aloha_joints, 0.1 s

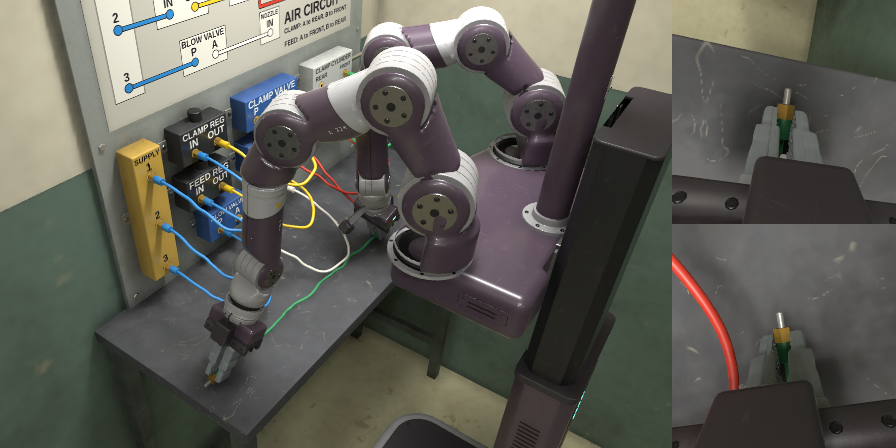R joints -27 47 43 95 89 -26 33, 343 -153 839, 13 -42 -90, -99 4 -16, 13. L joints 22 27 78 69 61 -23 9, 349 384 839, 14 42 -90, 99 0 15, 13. Torso joints 816. Base. Camera -219 857 1693, 45 -67 -59, -81 -58 3
[0.376, 0.468, 1.368, 1.206, 1.057, -0.398, 0.153, 0.14, -0.476, 0.819, 0.758, 1.655, 1.561, -0.453, 0.579, 0.14, 0.816, 0.000, 0.000, 0.000]

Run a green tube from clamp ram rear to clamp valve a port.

[0.376, 0.457, 1.370, 1.215, 1.055, -0.398, 0.154, 0.00, -0.482, 0.801, 0.771, 1.666, 1.553, -0.452, 0.595, 0.00, 0.816, 0.000, 0.000, 0.000]
